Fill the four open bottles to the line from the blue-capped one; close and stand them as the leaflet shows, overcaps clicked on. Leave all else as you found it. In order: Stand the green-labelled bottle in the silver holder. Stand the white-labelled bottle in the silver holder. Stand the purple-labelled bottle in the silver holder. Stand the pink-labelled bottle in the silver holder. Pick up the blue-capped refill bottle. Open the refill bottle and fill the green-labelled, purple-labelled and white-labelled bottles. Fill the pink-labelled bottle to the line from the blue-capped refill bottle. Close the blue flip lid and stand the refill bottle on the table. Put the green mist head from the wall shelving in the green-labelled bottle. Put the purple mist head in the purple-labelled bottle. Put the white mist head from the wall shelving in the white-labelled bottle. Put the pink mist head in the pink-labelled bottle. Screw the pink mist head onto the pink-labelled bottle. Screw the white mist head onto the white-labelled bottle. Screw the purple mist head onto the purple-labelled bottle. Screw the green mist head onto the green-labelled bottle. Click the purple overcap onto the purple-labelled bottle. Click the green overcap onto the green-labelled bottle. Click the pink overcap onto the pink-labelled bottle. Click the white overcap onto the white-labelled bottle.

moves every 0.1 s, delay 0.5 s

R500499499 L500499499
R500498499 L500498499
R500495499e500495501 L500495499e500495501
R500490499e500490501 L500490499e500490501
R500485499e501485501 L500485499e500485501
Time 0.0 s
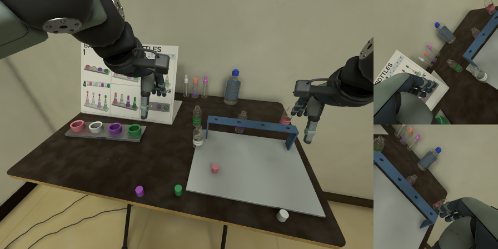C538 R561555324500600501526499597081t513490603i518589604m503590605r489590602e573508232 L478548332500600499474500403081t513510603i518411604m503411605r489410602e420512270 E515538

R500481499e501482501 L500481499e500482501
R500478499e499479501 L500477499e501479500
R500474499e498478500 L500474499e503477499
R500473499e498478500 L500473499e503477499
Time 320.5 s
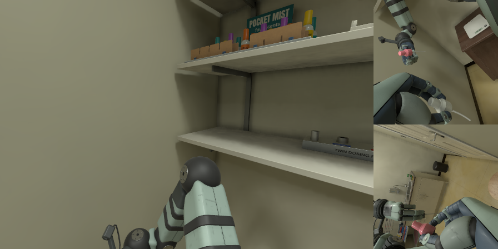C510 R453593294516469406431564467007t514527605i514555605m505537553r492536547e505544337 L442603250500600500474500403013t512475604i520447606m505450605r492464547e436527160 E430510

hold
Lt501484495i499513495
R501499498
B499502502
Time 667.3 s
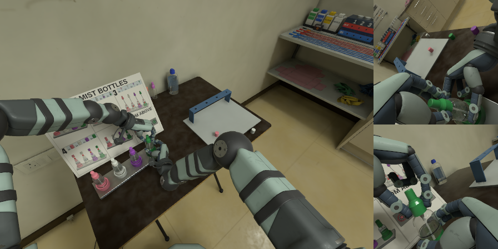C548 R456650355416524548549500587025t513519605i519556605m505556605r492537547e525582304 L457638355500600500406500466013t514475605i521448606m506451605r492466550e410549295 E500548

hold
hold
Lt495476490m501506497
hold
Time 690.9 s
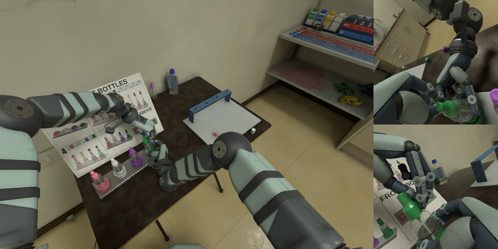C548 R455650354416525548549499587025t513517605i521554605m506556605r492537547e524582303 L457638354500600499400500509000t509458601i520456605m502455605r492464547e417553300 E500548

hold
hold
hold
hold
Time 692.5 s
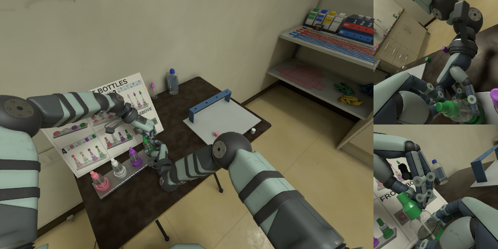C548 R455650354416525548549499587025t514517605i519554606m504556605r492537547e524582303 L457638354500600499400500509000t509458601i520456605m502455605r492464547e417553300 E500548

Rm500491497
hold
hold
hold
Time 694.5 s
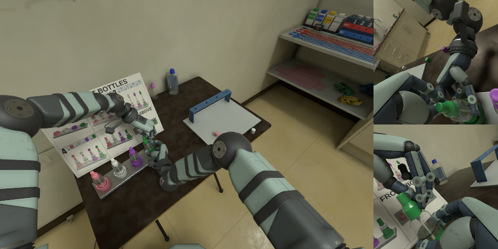C548 R455650354416525548549499587025t513517605i519555606m504556605r492537547e524582303 L457638354500600499400500509000t509458601i520456605m502455605r492464547e417553300 E500548

L501499499500500500500
hold
hold
Rt507525492m500490496 Lt502492495i497509496
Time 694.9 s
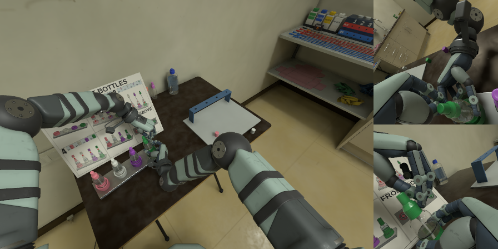C548 R455650354416525548549499587025t514518605i519555606m504556605r492537547e524582303 L457638355500600499400501510000t512454599i520458605m502459604r492464547e417553300 E500548

R502499500t504514497i500495499m500494498 L499499498t502496497i498507498m501502498
R504498501499501502500t500501500i500499500m500499500 L498500497t500511503i500494502m502490502r500501503
R505498501498501502500t500499500i500501500m500501500 L497500497501499501500t499532506i502477503m502474504r500500505
L498500498t499538505i501471501m501472503r500502507
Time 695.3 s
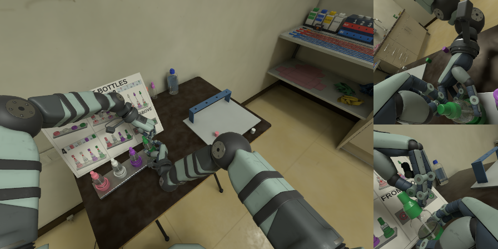C548 R455650354416525548549498587025t514518605i519556606m504557605r492537547e523582303 L458637355501600498400501510000t512453599i520459604m503462602r492464547e417553300 E500548

Rt502502500i500502500m500502500 Lt499542503i500480500m501478502r500501506
Ri500502500 Lt501534500i498488499m501487500
Rt501498500i500505500m500505500r500500501 Lt500512500i498495499
Rt500496499i500508500m500507500r500499504 Lt500499500
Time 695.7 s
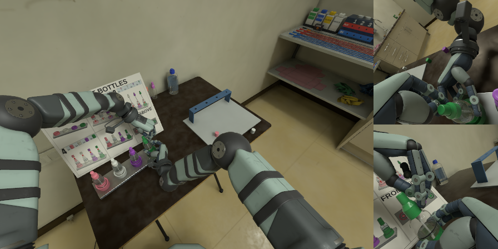C548 R455650354416524548549499587027t513516605i520555606m505557605r492537547e524582303 L457637355501600499400501510000t513453598i521458605m504461602r492464548e417553300 E500548

Rt499494499i500510500m500510500r500497505 Lt501493501i499499499m500498500
Rt499492499i500511499m501511499r500498506
Rt499493500i500509500m501509500
Ri500506500r500500503
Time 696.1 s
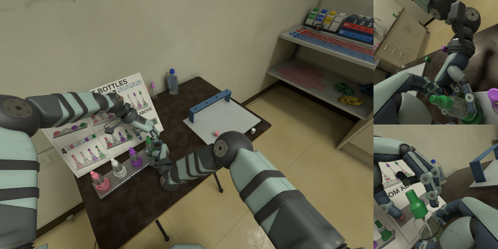C548 R456650355416524548549500587030t514515605i520557606m504558605r492537547e525581304 L457638354500600499400500509051t512496603i521432607m505433605r492466555e417552300 E500548

Rm500502500
hold
Rr500500501e503505501
hold
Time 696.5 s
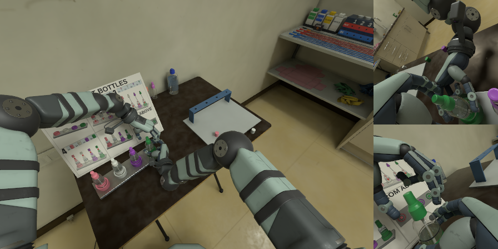C548 R456650355416524548549500587046t513509605i520568606m505569605r492534552e525581304 L457638354500600499400500509053t513494604i520429606m506429605r492466556e417552300 E500548

R502499499
L501498499
hold
R502499498 L501498499
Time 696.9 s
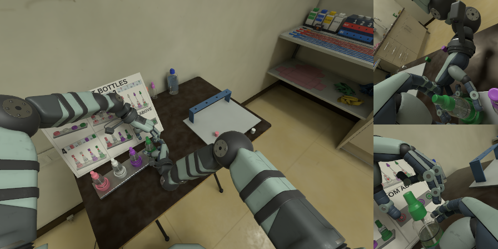C548 R456650354416524548549500587056t512505605i520574606m505574605r492534555e525581304 L457638354500600499400500509053t513494604i520429605m506428605r492466556e417552300 E500548

R508497495 L501495499
R521492488 L501487499
R536484485501498497500 L501480498
R548474488501494492500 L501475498
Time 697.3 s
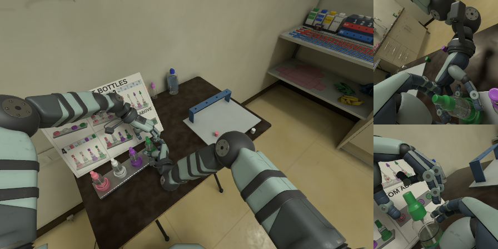C548 R456650354416524548549500587056t512505605i520574606m505574605r492534555e526582304 L457637354500600499400500509053t513494604i520429605m506428605r492466556e417552300 E500548

R553466495501490486500 L501479498
R555460504502487481500e492428483 L501488499
R554458510502485478500e493440479 L500497499
R554456512502484477500e511450483
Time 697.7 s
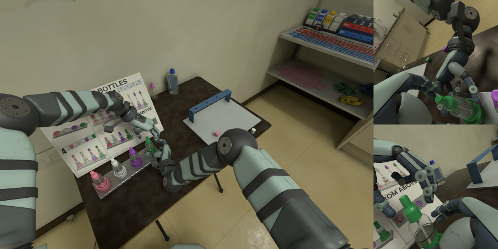C548 R462648351416525547549500587056t512505605i520574606m505574605r492534555e530575306 L457634354500600499400500509053t513494604i520429605m506428605r492466556e417549298 E500548

R554457508502483477500e533456487
R555462501502482477500e537462487
R558467495502481477500e529468484
R558472489502481476500
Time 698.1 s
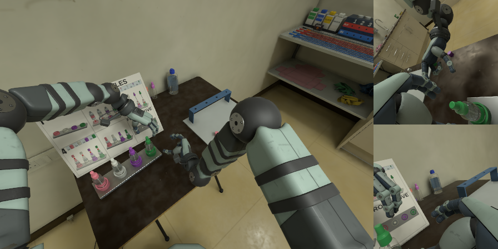C548 R484634350417543534533489594056t512505605i520574606m505574605r492534555e528546300 L457627355500600499400500509053t513494604i520429605m506428605r492466556e416546297 E500548

R557479484502482476500
R558485480502482477500
R558491475501483477500
R558495472501484478500
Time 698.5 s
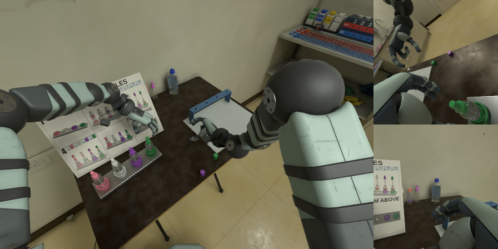C548 R504620353428567519507480598056t512505605i520574606m505574605r492534555e538533295 L457628354500600499400500509053t513494604i520429605m506428605r492466556e416546297 E500548

R556497470502484479500e510493493
R554499469502484479500
R550500471501486480500
R540500477500489484500
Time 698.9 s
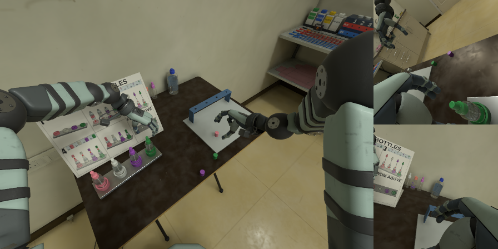C548 R530611347453588505473480594056t512505605i520574606m505574605r492534555e547522288 L457627355500600499400500509053t513494604i520429605m506428605r492466556e416546297 E500548

R527500484500492489500
R512500492
hold
hold
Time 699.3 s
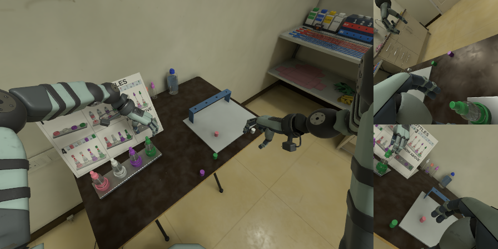C548 R556610334483599501446490584056t512505605i520574606m505574605r492534555e552518284 L456627355500600499400500509053t513494604i520429605m506428605r492466556e416546297 E500548

hold
hold
hold
hold
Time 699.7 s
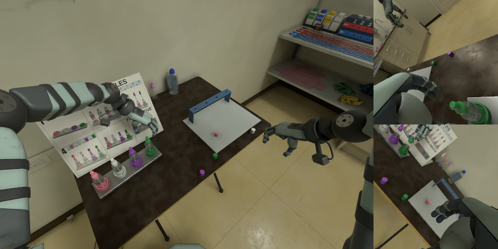C548 R569610327499600500436499577056t512505605i520574606m505574605r492534555e554516282 L456627355500600499400500509053t513494604i520429605m506428605r492466556e416546298 E500548

hold
hold
L502498497
L509493493499499498500
